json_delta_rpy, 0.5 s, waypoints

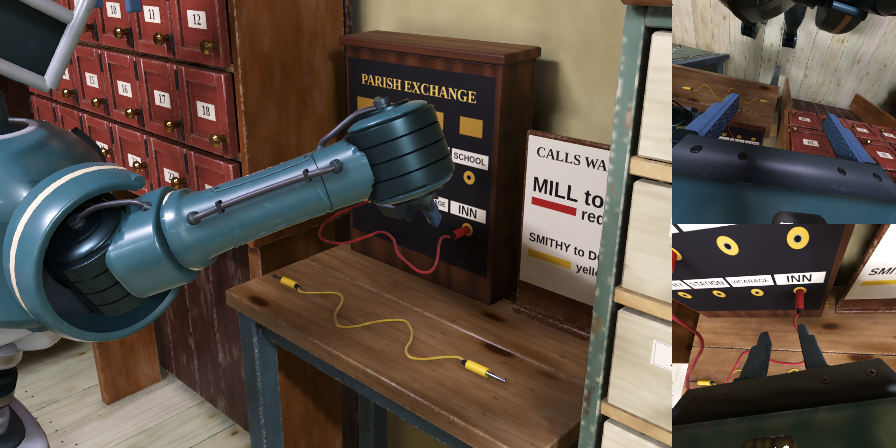R 579 -172 174, 67 16 -72, 24 -97 0, 36. L 259 126 508, 0 0 -100, 0 100 0, 110. Base. Camera -221 -896 594, 61 70 -37, 75 -66 -3

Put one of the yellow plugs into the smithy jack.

{"right": {"position": {"x": -116.5, "y": 96.0, "z": 4.0}, "rotation": {"roll": 0.0, "pitch": 0.1, "yaw": 29.6}}, "left": {"position": {"x": 0.1, "y": 0.0, "z": -0.1}}, "base": {"forward": 0.1, "left": 0.0, "turn_left": 0.0}}
